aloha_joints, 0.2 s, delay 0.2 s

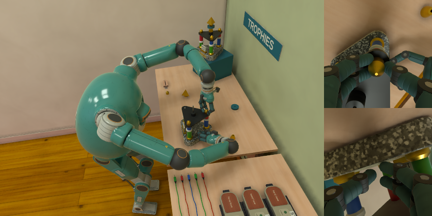R joints 82 35 -71 54 -37 85 -1, 470 -9 58, -56 72 -40, -83 -50 26, 4, tips 0 -11 146, 12 10 146, -12 10 147. L joints 113 47 -81 94 -81 85 14, 501 56 174, 0 0 -100, 55 -84 0, 13, tips 0 16 145, 12 -14 146, -12 -15 147. Torso joints 429. Base. Camera 422 -884 1056, -14 74 -66, 99 8 -11
[1.971, 0.816, -1.416, 1.634, -1.411, 1.482, 0.243, 0.11, 0.000, 0.016, 0.145, 0.012, -0.014, 0.146, -0.012, -0.015, 0.147, 1.426, 0.616, -1.232, 0.934, -0.644, 1.484, -0.014, 0.03, 0.000, -0.011, 0.146, 0.012, 0.010, 0.146, -0.012, 0.010, 0.147, 0.429, 0.000, 0.000, 0.000]

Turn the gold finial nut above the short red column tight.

[1.934, 0.811, -1.360, 1.636, -1.441, 1.523, -0.639, 0.00, 0.000, 0.000, 0.139, 0.012, -0.004, 0.142, -0.012, -0.003, 0.142, 1.424, 0.614, -1.234, 0.931, -0.651, 1.478, -0.019, 0.01, 0.000, -0.011, 0.146, 0.012, 0.006, 0.145, -0.012, 0.010, 0.146, 0.428, 0.000, 0.000, 0.000]
